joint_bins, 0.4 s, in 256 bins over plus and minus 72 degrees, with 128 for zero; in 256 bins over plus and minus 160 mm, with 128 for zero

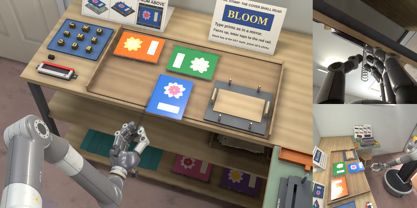R joints -32 92 -28 105 64 -110 -46, 709 -3 19, 100 1 0, 0 92 -40, 8, tips 0 -17 176, 30 8 177, 0 14 179, -30 8 177. Torso joints 823. Base. Camera -32 -344 1303, 56 19 -81, 32 -95 -1

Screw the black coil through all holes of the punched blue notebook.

146 121 142 127 118 117 200 0 128 128 128 128 128 128 128 127 127 128 128 128 128 128 128 128
